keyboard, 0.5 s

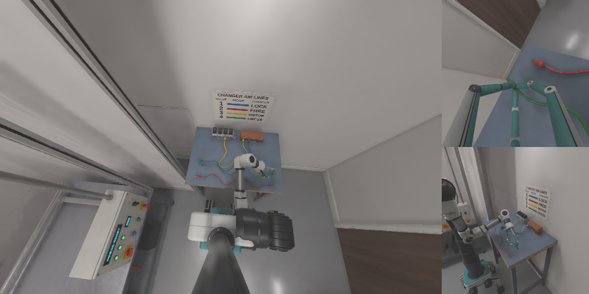R 384 1083 318, 73 67 -11, -66 74 11, 9, tips 0 -14 199, 9 4 200, -9 4 200. Base. Camera 1151, 0 89 45, 100 0 0

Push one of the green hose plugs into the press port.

> a5 r16 w25 q11 x9
